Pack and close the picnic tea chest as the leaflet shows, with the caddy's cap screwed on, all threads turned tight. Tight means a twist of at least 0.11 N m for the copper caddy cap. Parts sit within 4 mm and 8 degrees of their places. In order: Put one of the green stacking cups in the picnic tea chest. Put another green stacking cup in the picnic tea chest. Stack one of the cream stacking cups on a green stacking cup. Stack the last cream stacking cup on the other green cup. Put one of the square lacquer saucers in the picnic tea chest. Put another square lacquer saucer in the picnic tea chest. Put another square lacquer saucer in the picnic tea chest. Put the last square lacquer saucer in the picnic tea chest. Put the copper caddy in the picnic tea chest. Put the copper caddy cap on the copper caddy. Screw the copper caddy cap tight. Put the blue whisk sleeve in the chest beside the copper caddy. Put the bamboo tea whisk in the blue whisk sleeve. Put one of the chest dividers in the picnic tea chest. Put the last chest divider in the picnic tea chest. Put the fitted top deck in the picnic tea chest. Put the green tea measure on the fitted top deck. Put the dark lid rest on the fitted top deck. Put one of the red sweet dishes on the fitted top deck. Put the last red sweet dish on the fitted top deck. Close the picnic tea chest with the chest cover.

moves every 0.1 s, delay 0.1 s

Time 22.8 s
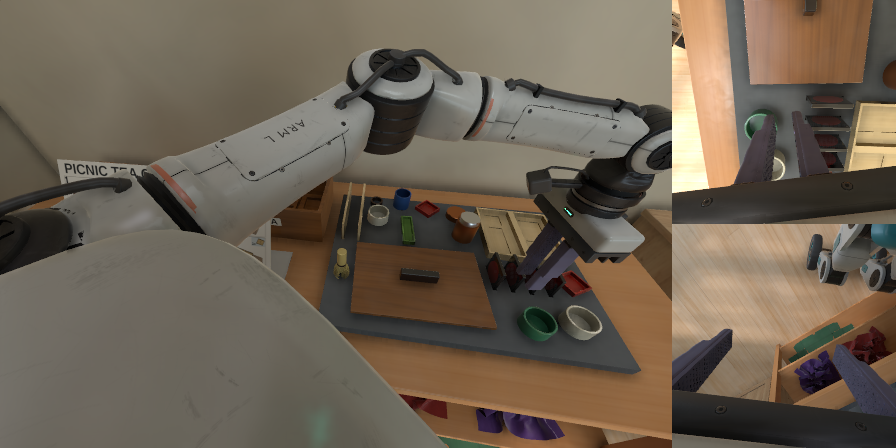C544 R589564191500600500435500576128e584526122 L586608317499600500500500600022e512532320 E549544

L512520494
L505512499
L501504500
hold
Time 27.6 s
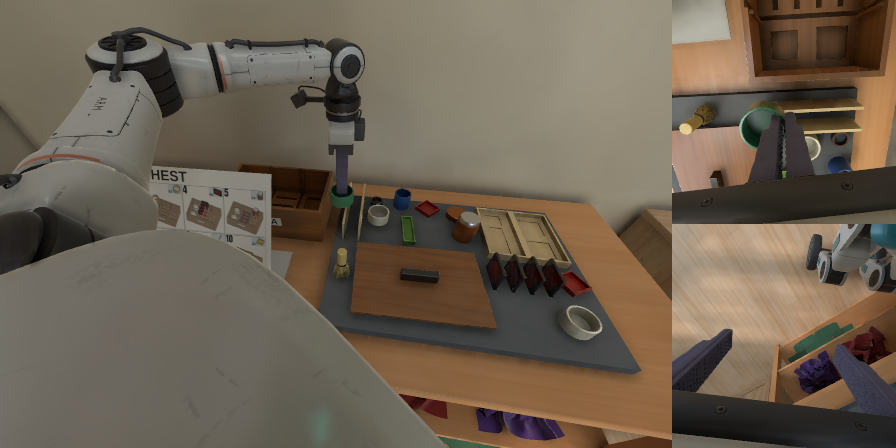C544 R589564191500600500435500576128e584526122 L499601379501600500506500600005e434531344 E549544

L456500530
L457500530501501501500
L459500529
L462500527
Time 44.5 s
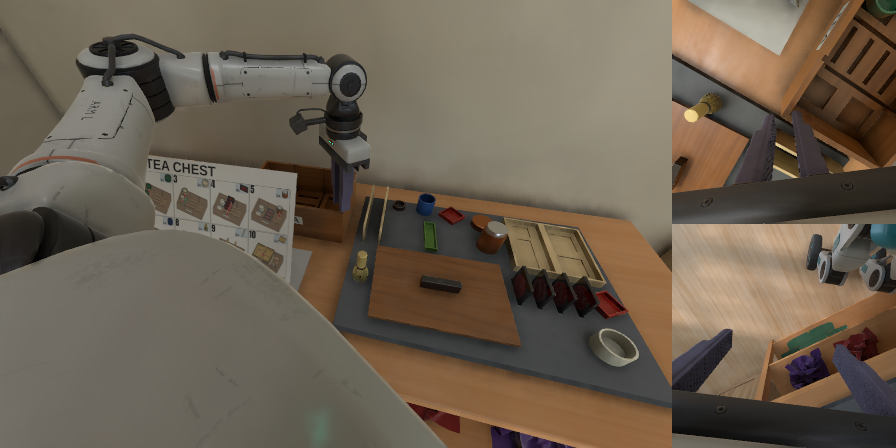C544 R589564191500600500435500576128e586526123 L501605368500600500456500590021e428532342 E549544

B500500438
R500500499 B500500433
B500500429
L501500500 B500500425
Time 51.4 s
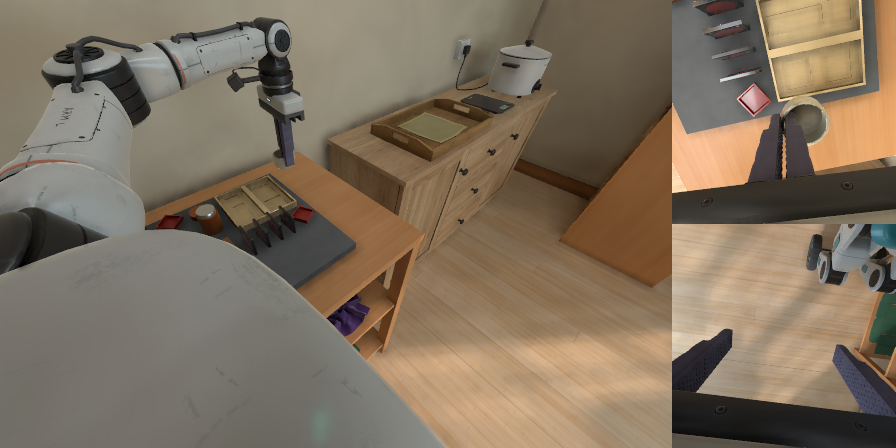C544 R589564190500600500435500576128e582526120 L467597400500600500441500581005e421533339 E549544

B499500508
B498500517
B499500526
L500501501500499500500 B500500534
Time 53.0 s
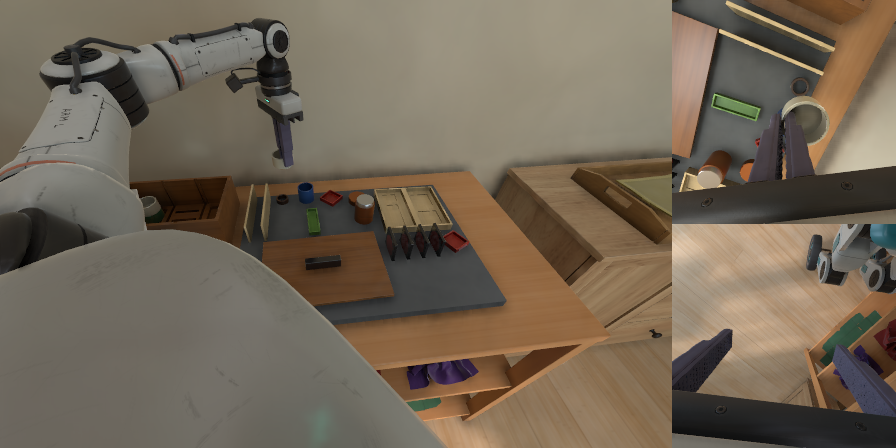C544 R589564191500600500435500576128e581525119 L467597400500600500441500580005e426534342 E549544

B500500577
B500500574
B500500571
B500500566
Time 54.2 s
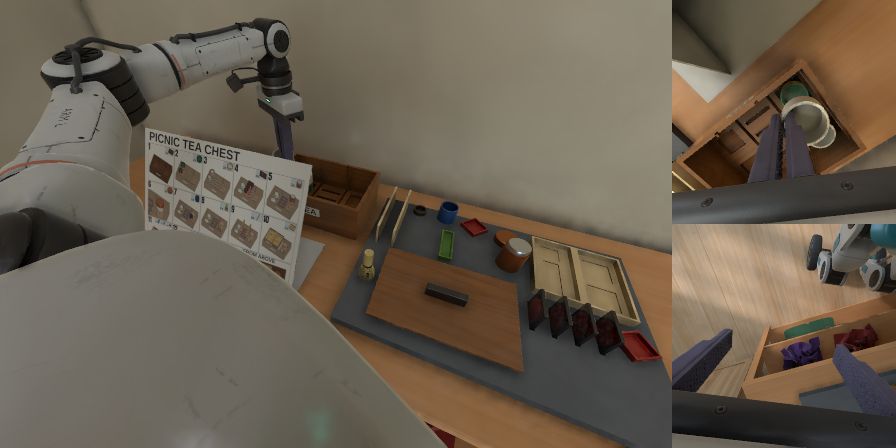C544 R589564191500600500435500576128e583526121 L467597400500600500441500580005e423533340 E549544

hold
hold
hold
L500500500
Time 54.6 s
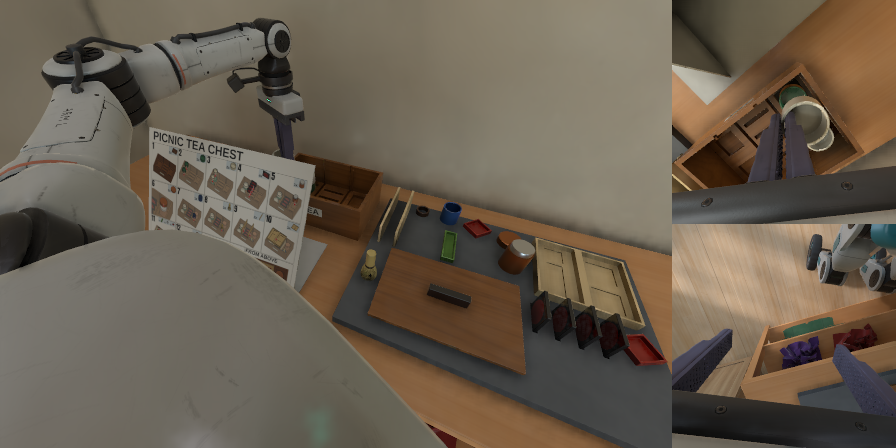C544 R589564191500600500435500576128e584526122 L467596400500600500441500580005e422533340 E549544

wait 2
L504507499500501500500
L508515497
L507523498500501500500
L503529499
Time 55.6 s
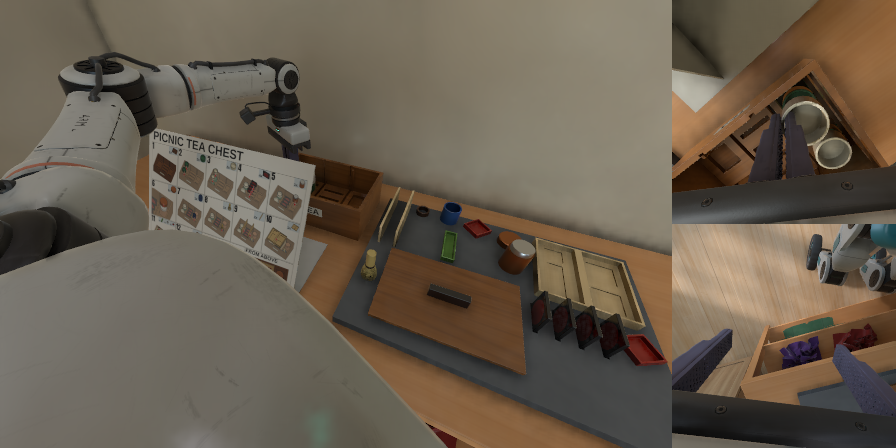C544 R589564191500600500435500576128e584526122 L469614399500600500442500581005e424537341 E549544

L500515500
L500509500
L500506500
L500506500
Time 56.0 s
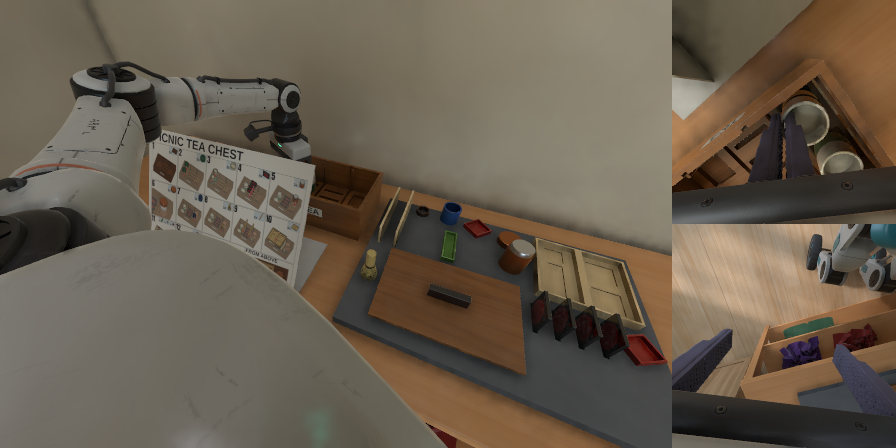C544 R589564191500600500435500576128e584526122 L470622399500600500442500581005e424539341 E549544

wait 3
L500501500500500500510
L500501500500500500508
hold
hold
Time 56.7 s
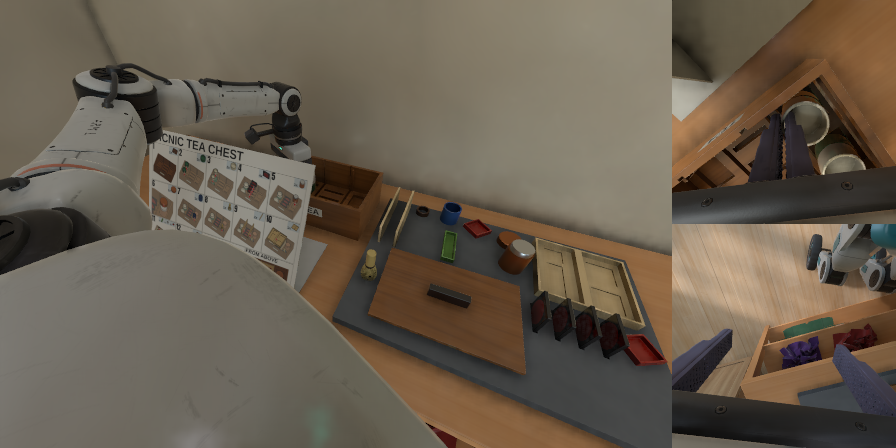C544 R589564191500600500435500576128e584526122 L470624399500600500442500581005e425539342 E549544

hold
hold
hold
hold
L500489500
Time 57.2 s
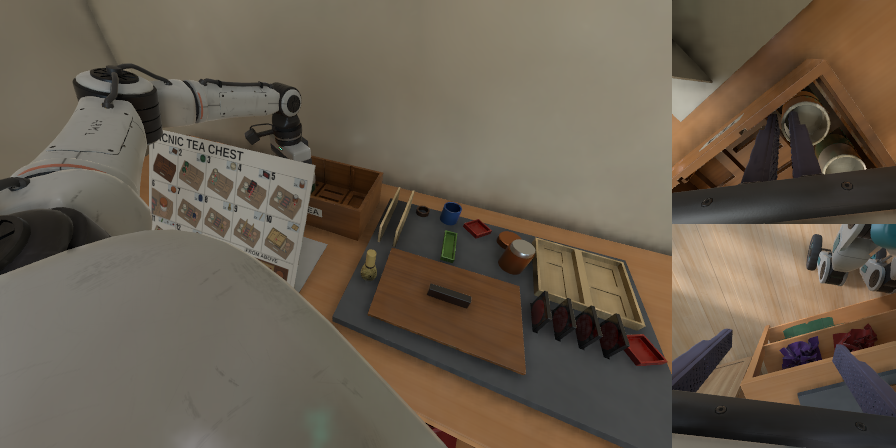C544 R589564191500600500435500576128e584526122 L470624399500600500442500581013e425539341 E549544

L500477500
L500465500e497490498
L503460498500500500508
L519467488500497500500
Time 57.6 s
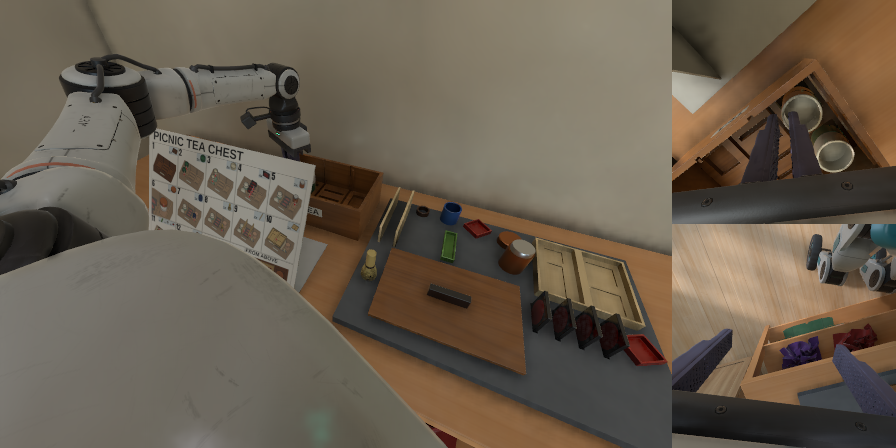C544 R589564191500600500435500576128e584526122 L470612399500600500442500581013e423537341 E549544

L536479477499493501500
L546489472499491501500
L548494471500491500500
L547498470500491500500e520492506
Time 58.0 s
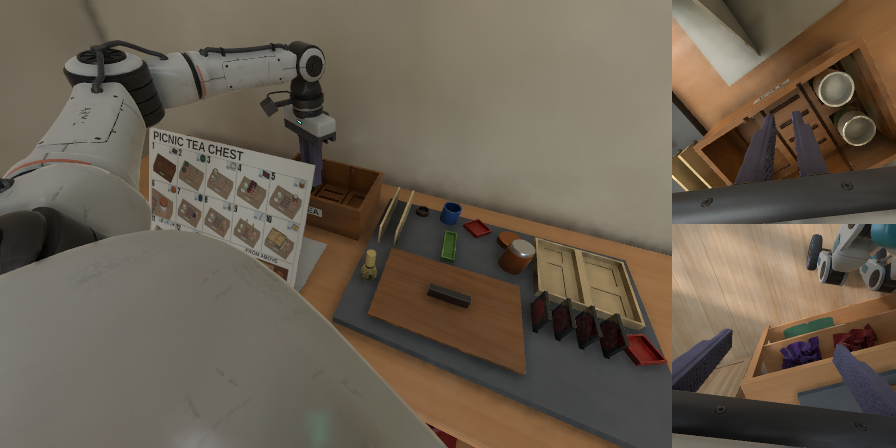C544 R589564191500600500435500576128e584526122 L486604390500600500434499575021e426534342 E549544

L547500470499491499500e523490506
L547500471499491499500
L547500471499491500500
L547500471500491500500
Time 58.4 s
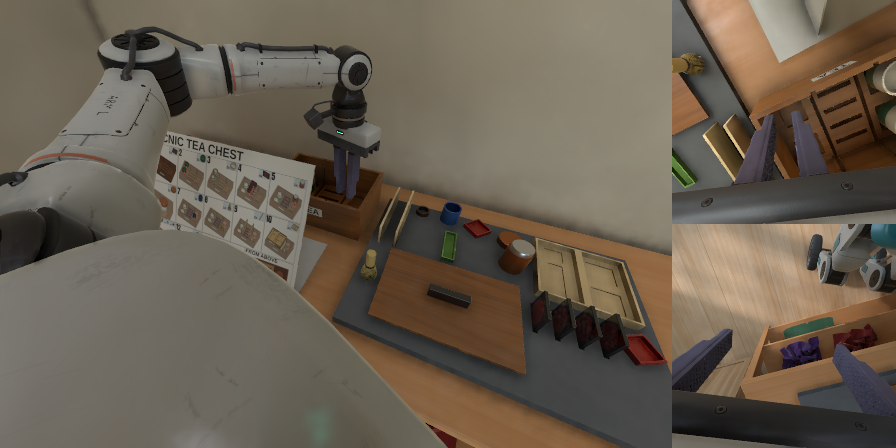C544 R589564191500600500435500576128e584526122 L506604376500600500424500565021e437531345 E549544

L547500470500492499500e533493503
L547500470500491499500e535491501
L547499471500491499500
L548499471499491499500
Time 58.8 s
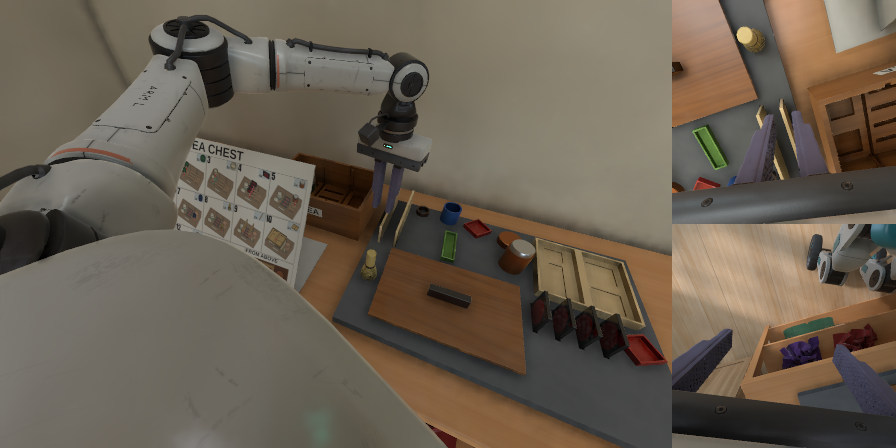C544 R589564191500600500435500576128e584526122 L527604363500600500416499554021e452528346 E549544

L547500471499491500500
L547500471500491500500e544498492
L547500471500492499500e543496489
L546500471500492499500e544498486
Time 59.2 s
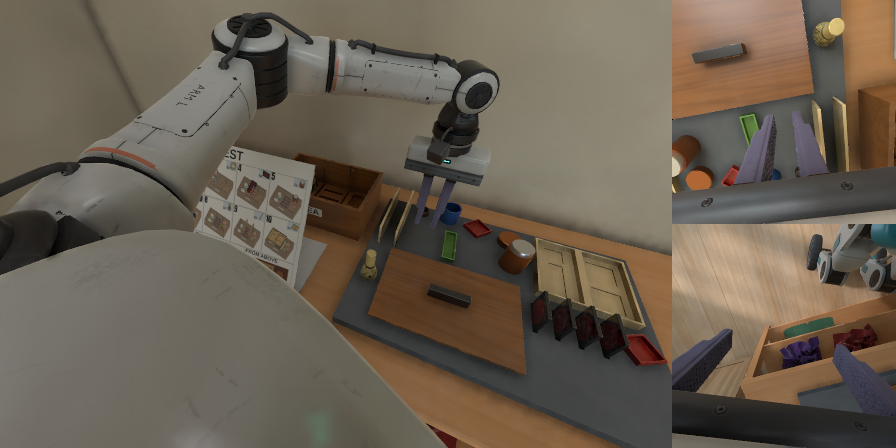C544 R589564191500600500435500576128e584526122 L548603350499600500409500542021e472526344 E549544

L546500471500491499500e544500483
L546500472500491499500
L543500474500492499500
L534502478500494500500
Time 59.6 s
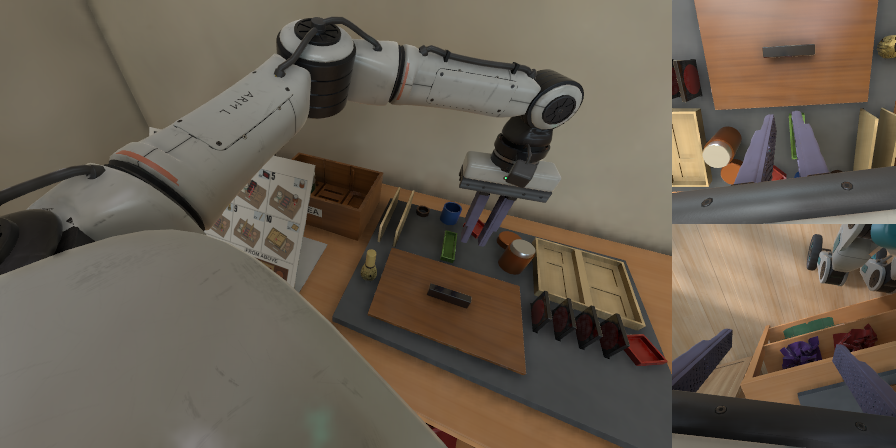C544 R589564191500600500435500576128e584526122 L568603338500600500404500530021e492526336 E549544

L526502484500496500500
L514501492500498499500
L504500498
hold
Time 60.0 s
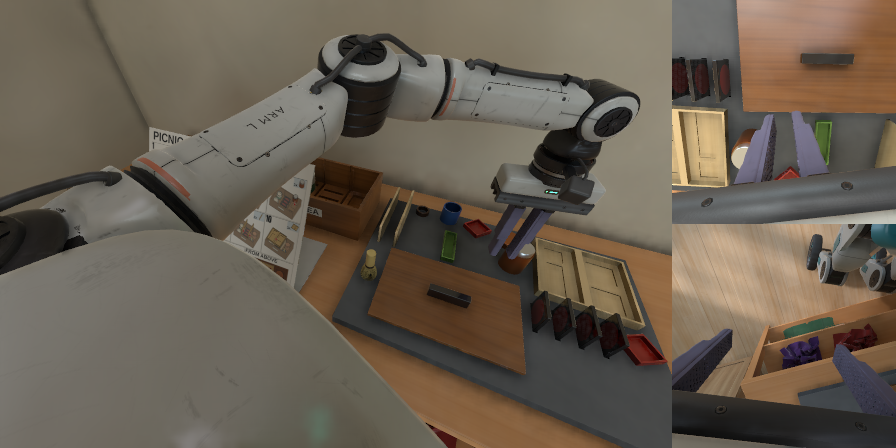C544 R589564191500600500435500576128e584526122 L577604332499600499403500524021e503529329 E549544

L500500500
B500500499
B500500489
B500500471
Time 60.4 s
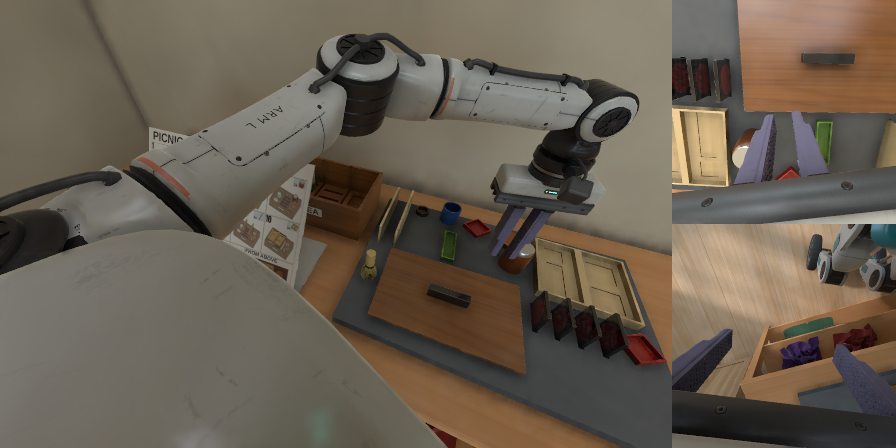C544 R589564191500600500435500576128e584526122 L577604332500600499403500524021e502529329 E549544

R500500499 L501499499 B500500455
L502499498 B500500449
R500500499 L501500499 B500500453
B500500467
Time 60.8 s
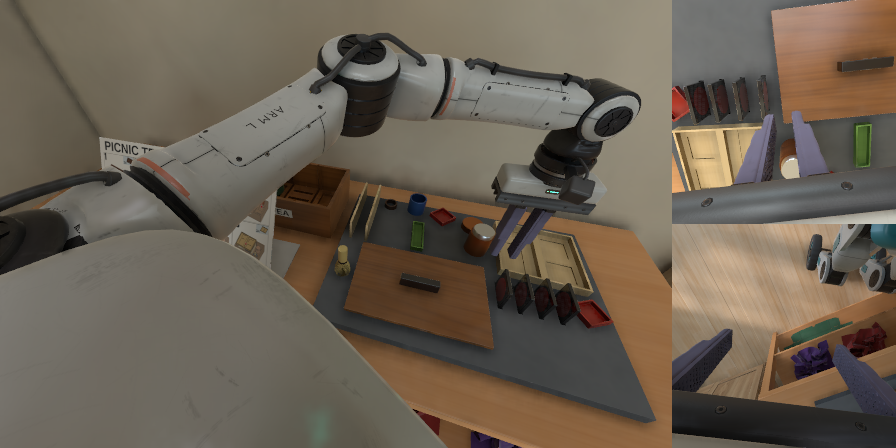C544 R589564191500600500435500576128e586526124 L578604331500600499403500524021e501529329 E549544

B500500485
R500500501 L499500502
hold
hold
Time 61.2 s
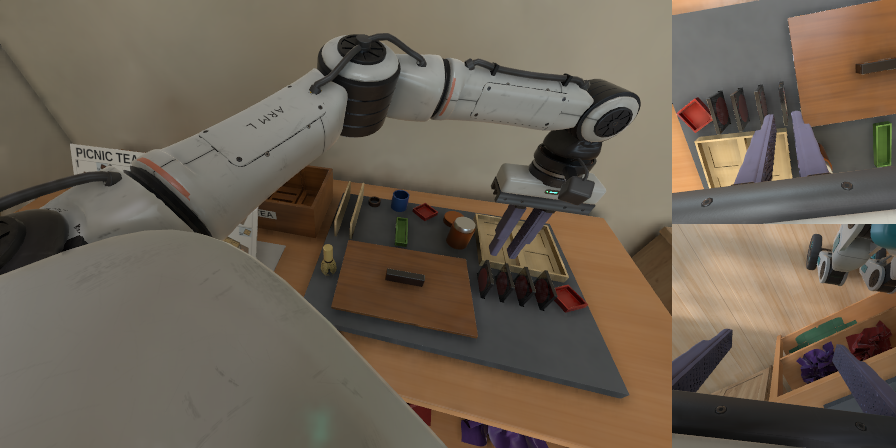C544 R589564190500600500435500576128e584527121 L577604332500600500403500524021e503529329 E549544

R500500500 L500500499
hold
hold
hold
L500512499
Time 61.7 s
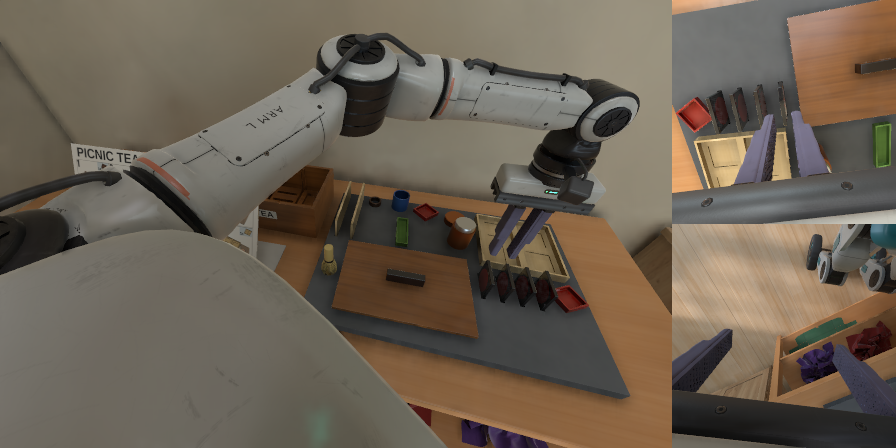C544 R589564191500600500435500576128e584526122 L577604332500600499403500524021e503529329 E549544

L501525498500499500500
L501534498
L501536499501500500500
L500531499
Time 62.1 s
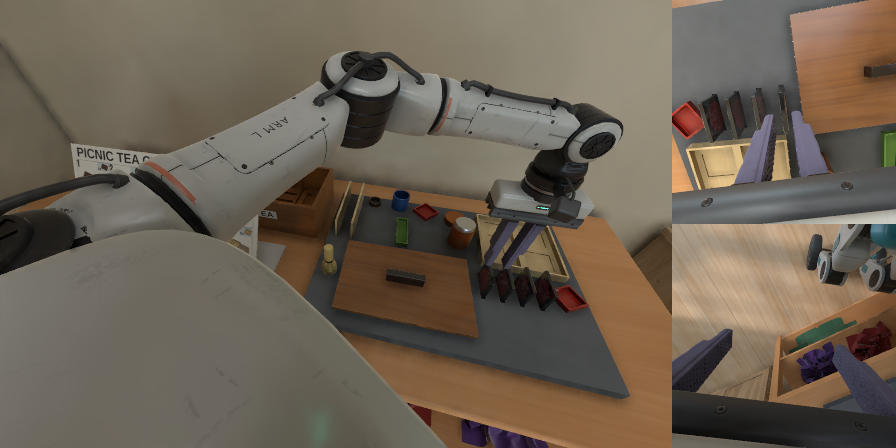C544 R589564191500600500435500576128e584526122 L578613331500600499403500524021e504534329 E549544

L500522500
L500511500
hold
hold
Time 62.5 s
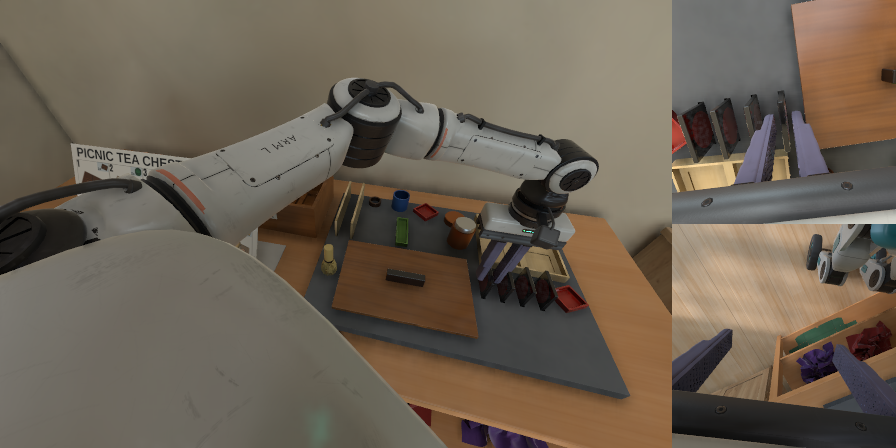C544 R589564191500600500435500576128e584526122 L578623331500600500403500524021e505539329 E549544

L500500500500500500479
hold
L500500500
hold
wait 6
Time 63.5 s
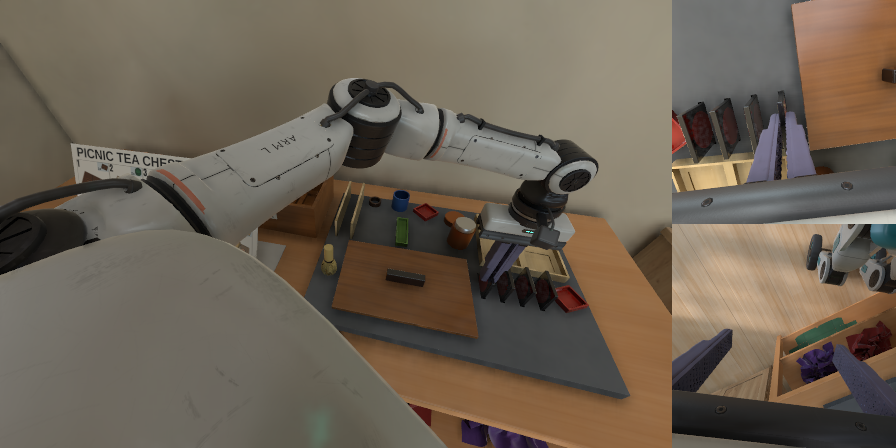C544 R589564191500600500435500576128e584526122 L578623331500600500403500524006e505539329 E549544

hold
hold
L500490500e498490500
L500479500
L500467500
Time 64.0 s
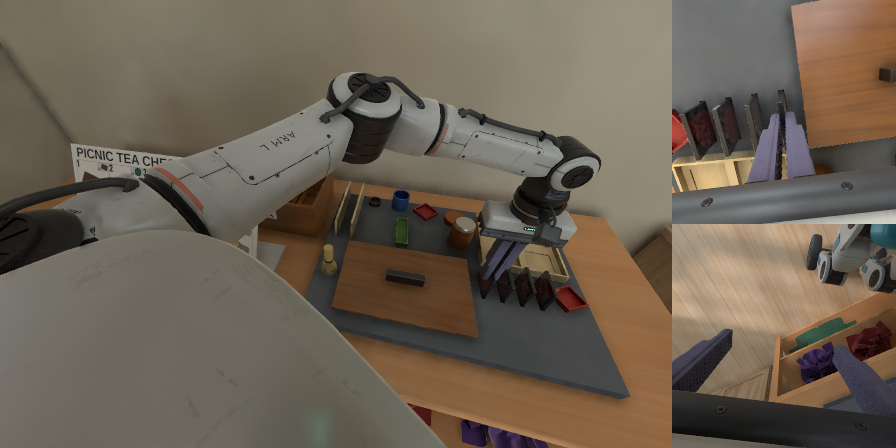C544 R589564191500600500435500576128e584526121 L578620331500600500403500524006e504538329 E549544

L498460501
L493455505500502500500
L485456511500506500500
L473466519499510500500e473481515
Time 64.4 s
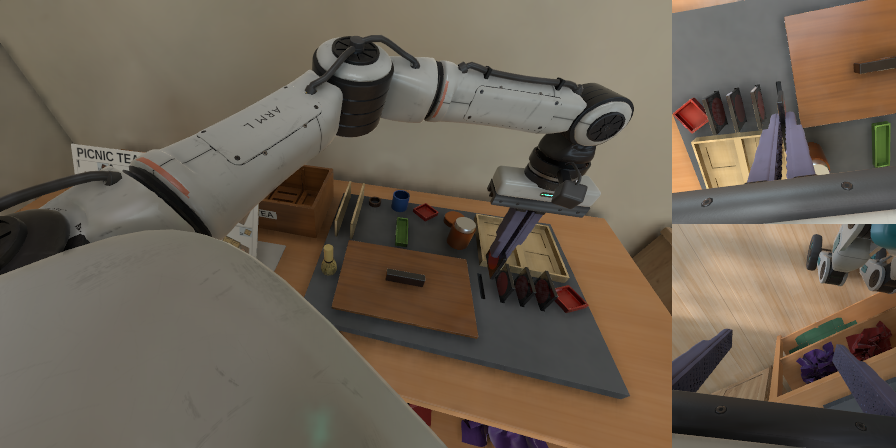C544 R589564191500600500435500576128e584526122 L576603332501600501404500526006e501529330 E549544

L463477526499513501500e465485518
L459487530500516501500e461492519
L458493530500516501500e460498518
L457497530500516501500e459499515
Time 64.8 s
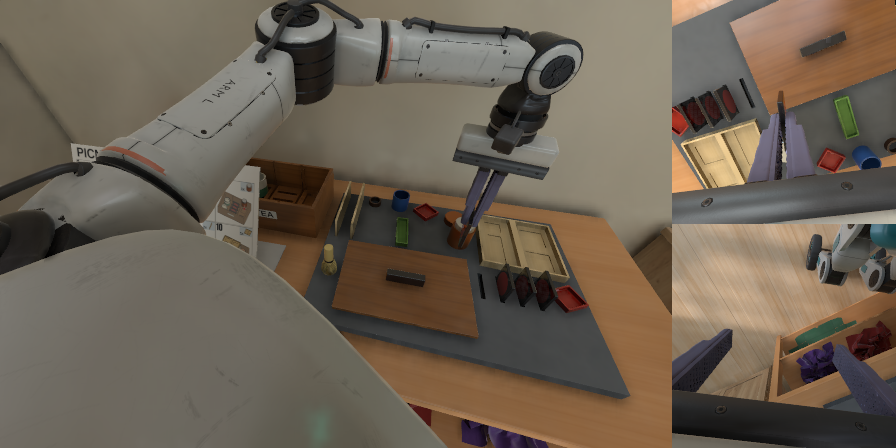C544 R589564191500600500435500576128e584526122 L560593344501600500411500546006e487523338 E549544

L457499531500516500500
L457500531500516500500
L457500531500517501500
L457500531500517501500
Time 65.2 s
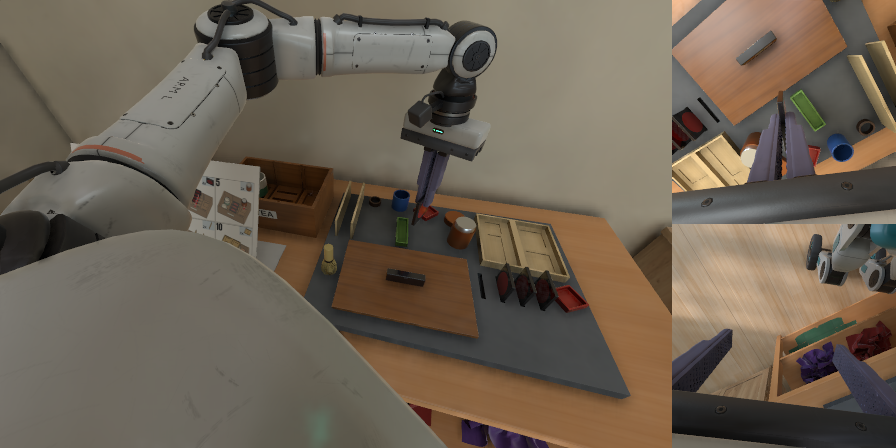C544 R589564191500600500435500576128e584526121 L541593358501600500425501567006e468524344 E549544

L458500531500516500500e465502503
L457501531500516500500
L457500531501517501500
L457500531501517501500
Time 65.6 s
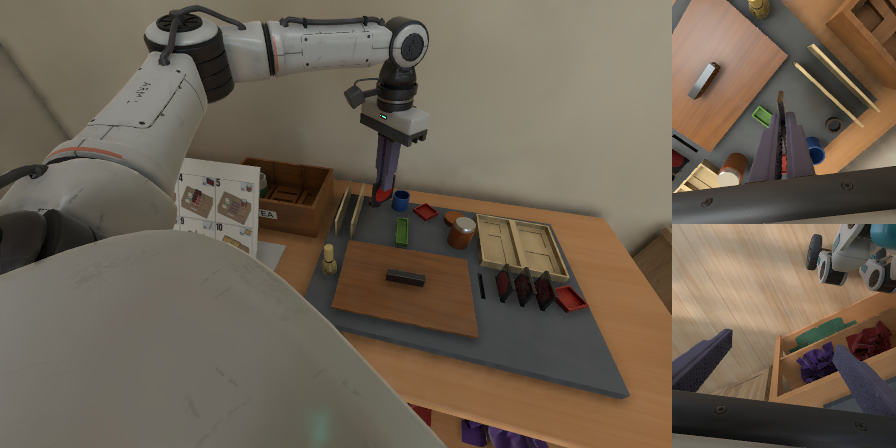C544 R589564191500600500435500576128e584526122 L522593371501600499444501583006e452526346 E549544

L457500531500516500500
L457501531500516500500
L457501531501517501500e480504497
L457500531501517501500e482501496
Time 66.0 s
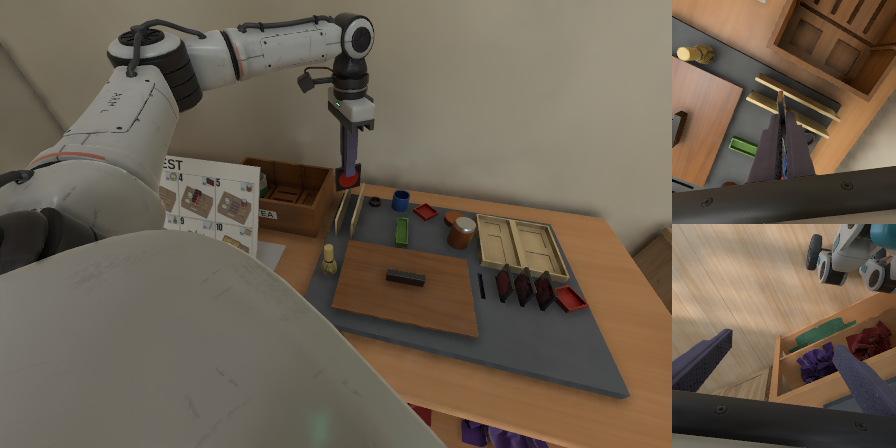C544 R589564191500600500435500576128e584526122 L503593385501600499467501594006e440530345 E549544

L457500531500516500500
L457500531500516500500
L457501531501517501500
L458501531501517500500
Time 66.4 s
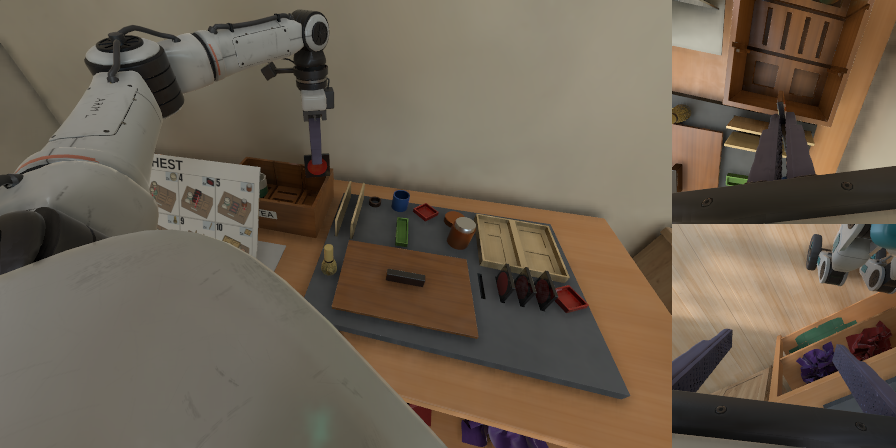C544 R589564191500600500435500576128e584526121 L484593399501600499491501600006e434531344 E549544

L458502530501517500500
L461504528501515501500
L466505525501513501500
L475507519501511501500
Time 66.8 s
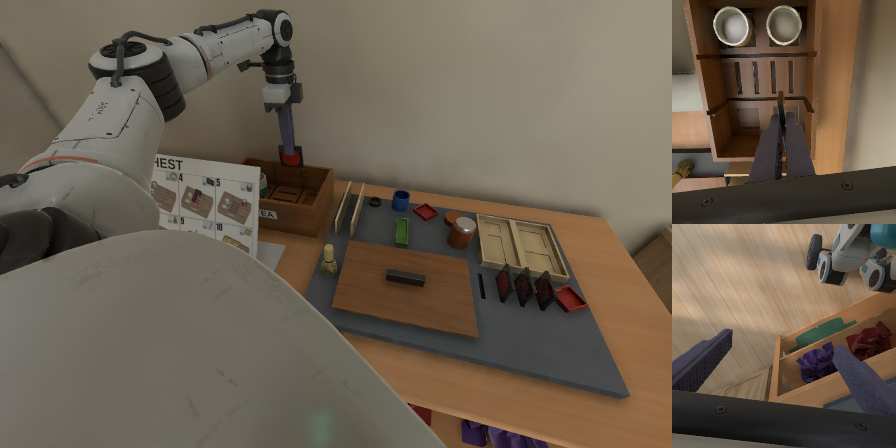C544 R589564191500600500435500576128e584526122 L466594412501600499515501599006e434533344 E549544

L483508513501508500500
L491505507
hold
L501500500
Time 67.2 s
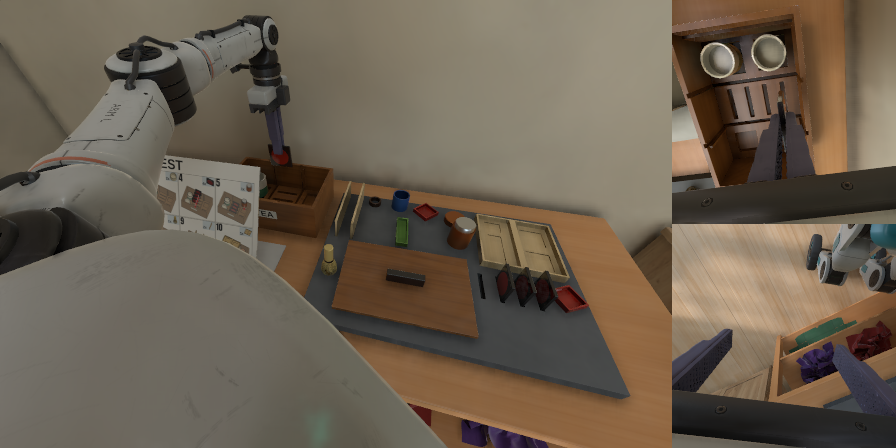C544 R589564191500600500435500576128e584526121 L459597416501600500524500597006e437534345 E549544

L501500500
hold
L502502499500501501500
L503505498
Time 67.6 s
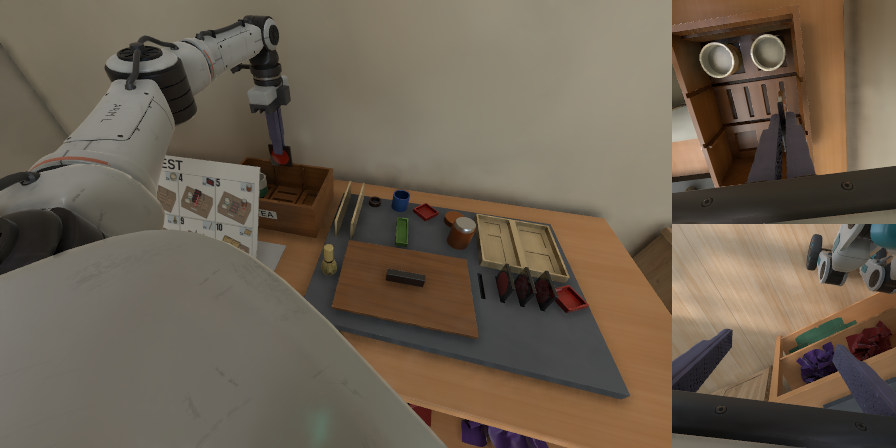C544 R589564191500600500435500576128e584526122 L459597416501600500524500597006e437534345 E549544

L502516499e500502501
L500528500e500506502
L500536500
L500540500
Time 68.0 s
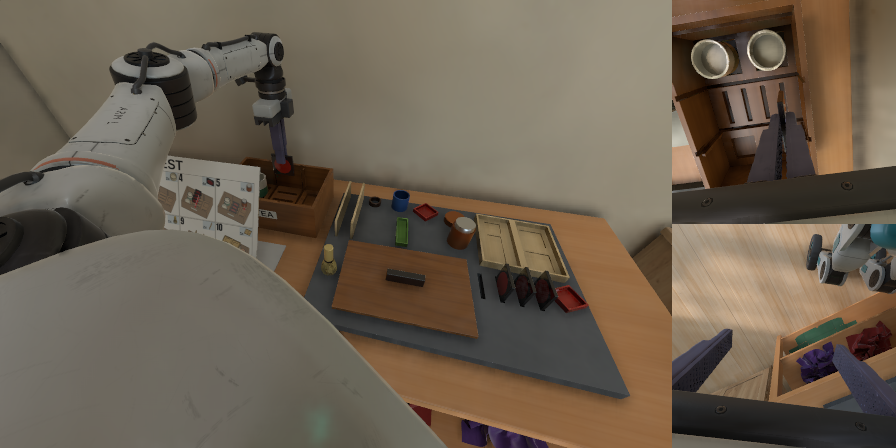C544 R589564191500600500435500576128e584526122 L460606416500600499525501597006e437536345 E549544

L500535500
L501526500
L500516500
L500510500
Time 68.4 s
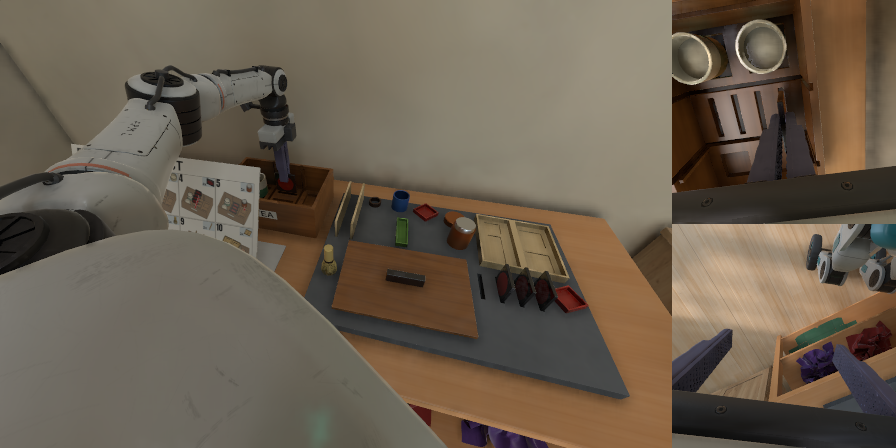C544 R589564191500600500435500576128e584526122 L460620416500600500525500597006e437542345 E549544

L500509500
L500508500
L501504500
L500501500
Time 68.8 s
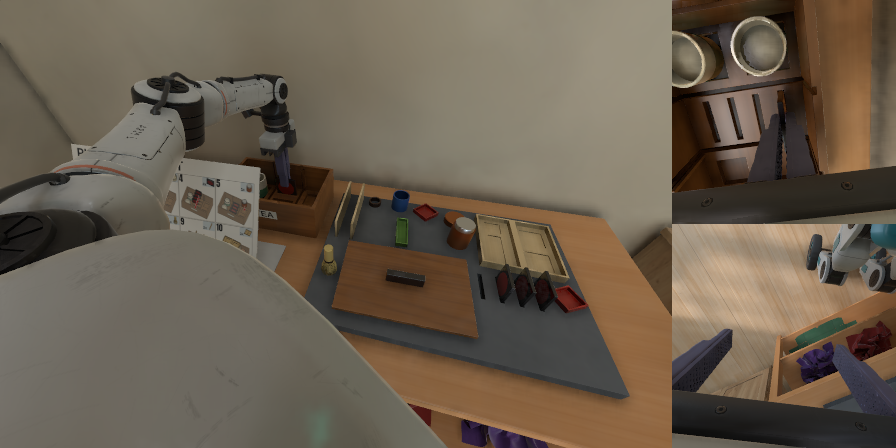C544 R589564191500600500435500576128e584526122 L460624416500600500525500597006e438543345 E549544

hold
hold
L500501500499500500510
L500501500499500500507
hold
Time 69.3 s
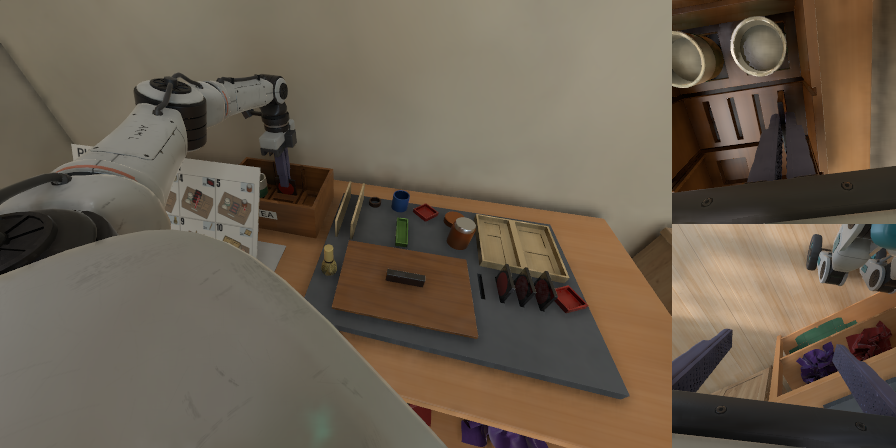C544 R589564191500600500435500576128e584526122 L460624416500600499525501597006e439544346 E549544

hold
hold
hold
hold
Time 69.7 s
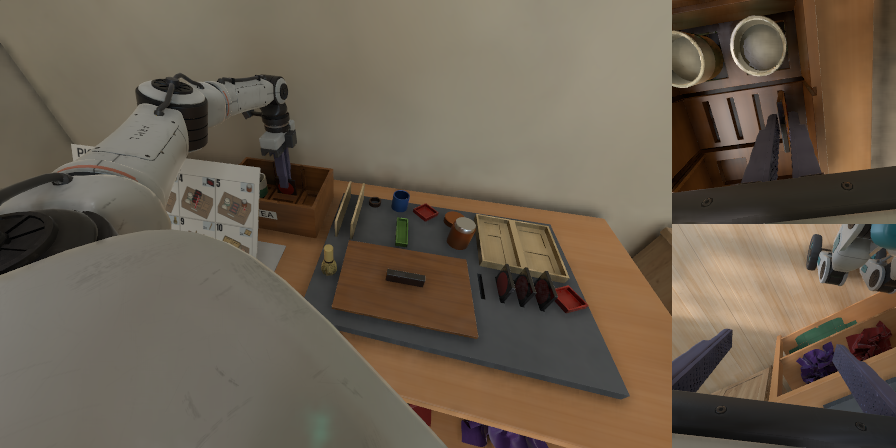C544 R589564191500600500435500576128e584526122 L460624416500600499525501597013e439544346 E549544

hold
hold
hold
hold
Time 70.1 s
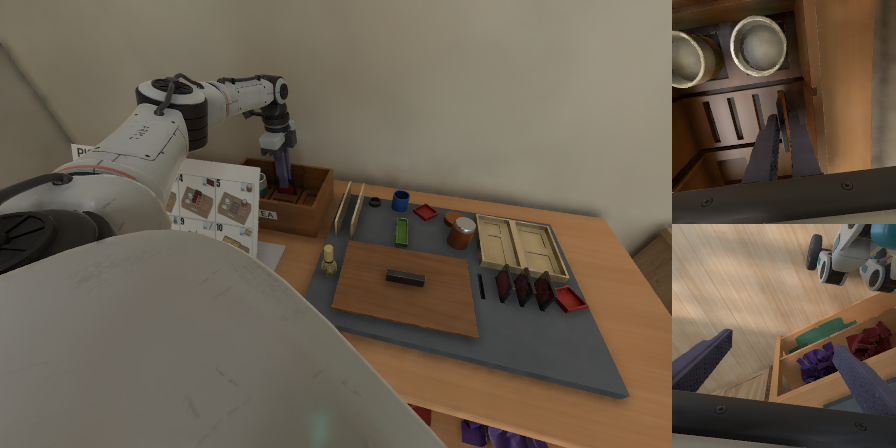C544 R589564191500600500435500576128e584526122 L460624416500600499525501597013e439544346 E549544

hold
hold
hold
hold
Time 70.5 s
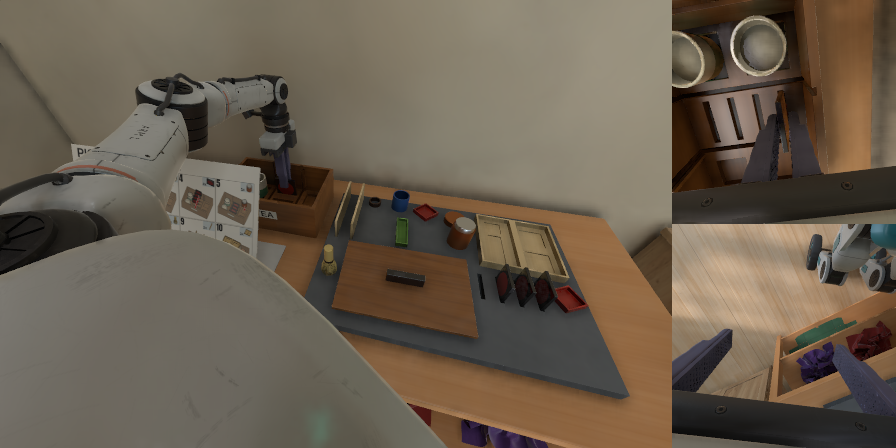C544 R589564191500600500435500576128e584526122 L460624416500600499525501597013e439544346 E549544

hold
hold
hold
hold
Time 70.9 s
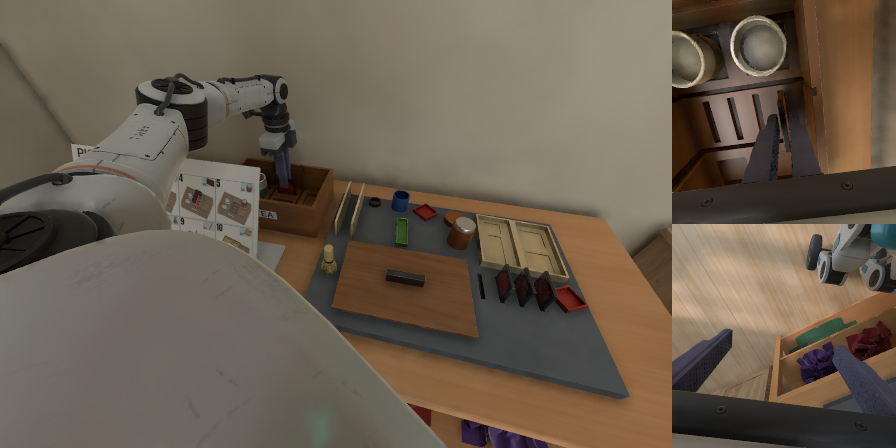C544 R589564191500600500435500576128e584526122 L460624416500600499525501597013e439544346 E549544

hold
hold
hold
hold
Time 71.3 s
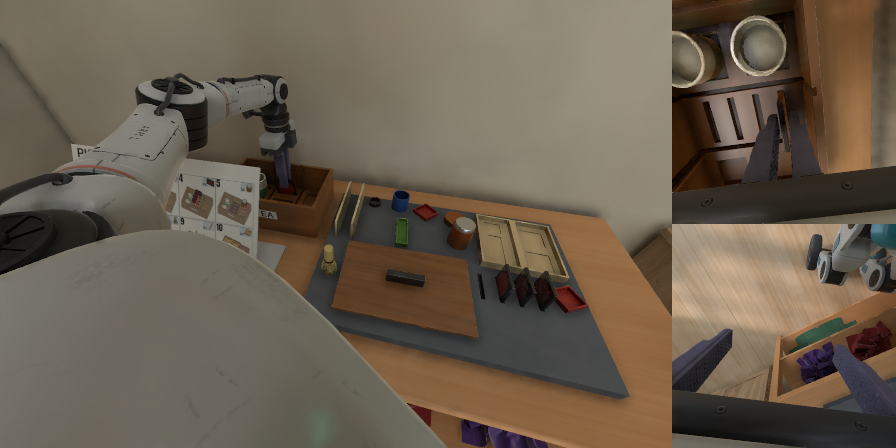C544 R589564191500600500435500576128e584526122 L460624416500600499525501597013e439544346 E549544

L500489500
L501477500
L501465499
L503460497500499500508
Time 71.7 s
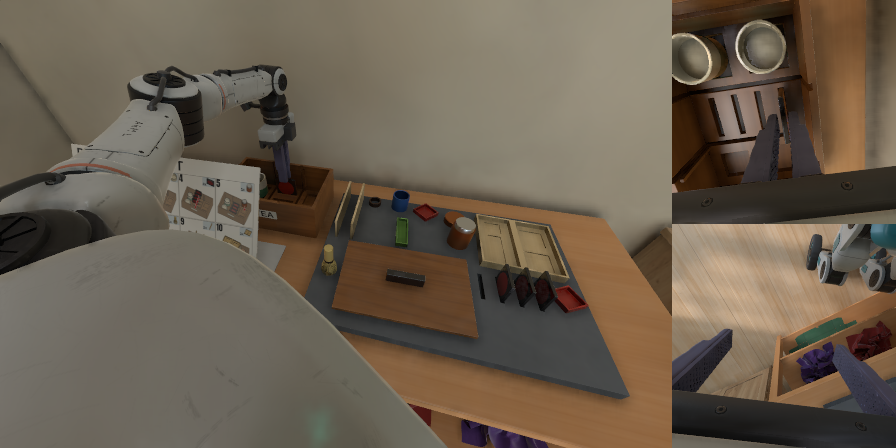C544 R589564191500600500435500576128e584526122 L460617416500600499525501597013e438542346 E549544

L518468488500494500500e491483497
L534480477500488500500
L542489471500485501500
L543494470499484500500
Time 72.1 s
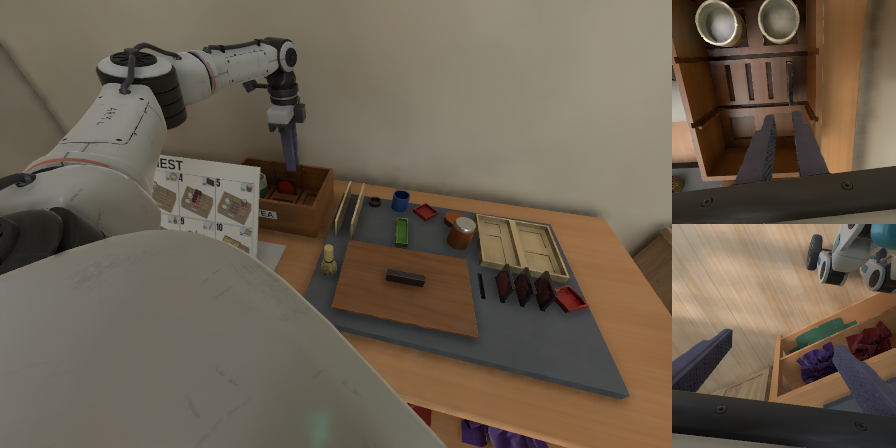C544 R589564191500600500435500576128e584526122 L470605409500600500513500599021e433535344 E549544

L544497469499484500500
L545499469499484500500
L545500469499484500500e512495502
L544501470499484499500e515494503
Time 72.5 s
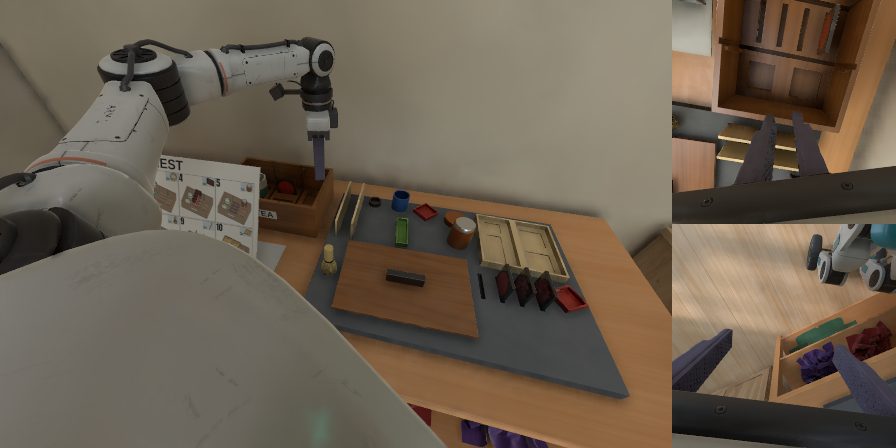C544 R589564191500600500435500576128e584526122 L490604396499600500489500599021e434534344 E549544

L544500470500484499500e517494503
L544500469500484500500
L545499470499484500500
L544500470499484500500
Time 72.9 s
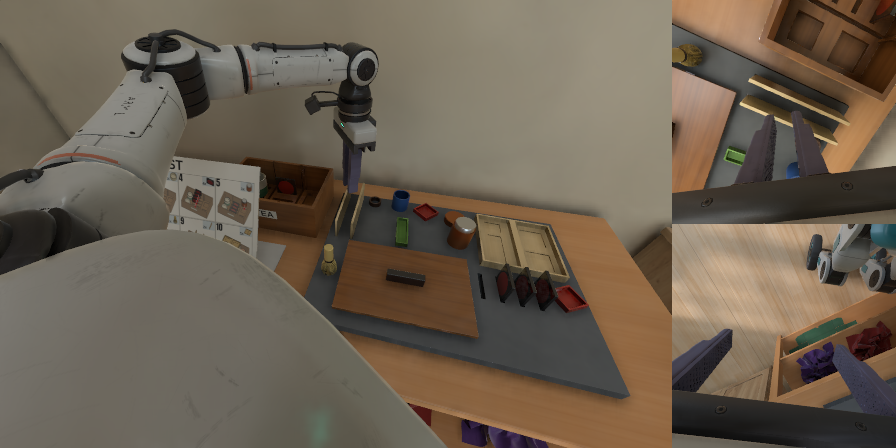C544 R589564191500600500435500576128e584526122 L509603382499600500465500594021e442532346 E549544

L544500470500484500500
L544500469500484499500e531494500
L544500469500484499500
L543499470500484500500
